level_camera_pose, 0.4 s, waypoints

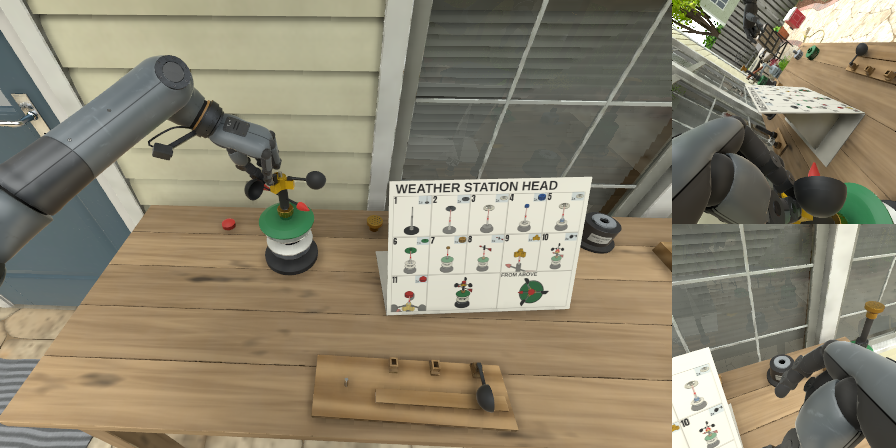R 590 321 318, -47 82 33, 67 9 74, 31, tips 17 14 124, 26 78 125, 6 43 75, -13 40 66. L -138 368 519, 18 95 24, -98 15 14, 0, tips 16 -35 124, 24 -51 125, 6 -44 67, -13 -42 60. Base. Head 5 44. Camera 1403, 0 69 72, 100 0 0
R648580330453582533567509574031t500500500i500500500m500500500r500500500 L466592380518595524402515514000t500500500i500500500m500500500r500500500 B500500500 E500500

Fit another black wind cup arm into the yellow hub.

R647580330453582533567509574031m500501499r500500499 L466593380518595524402515515000t503492498i500502499 B500500499
